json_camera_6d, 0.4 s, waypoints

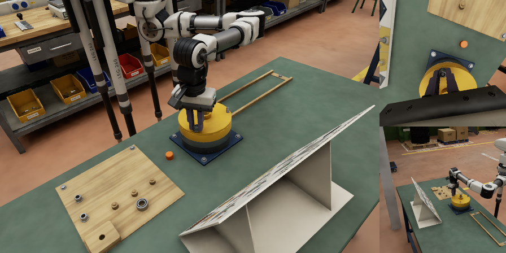R 19 -3 758, 8 77 64, -94 -15 30, 16. Base. Camera 591, -8 -77 -63
{"arm": {"position": [0.019, -0.003, 0.758], "rotation": [-0.326, 0.624, -0.710, -0.942, -0.151, 0.299], "gripper": 0.016}, "base": [0.000, 0.000, 0.000]}

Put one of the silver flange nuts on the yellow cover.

{"arm": {"position": [0.018, -0.002, 0.758], "rotation": [-0.327, 0.617, -0.716, -0.942, -0.157, 0.295], "gripper": 0.031}, "base": [0.000, 0.000, 0.000]}
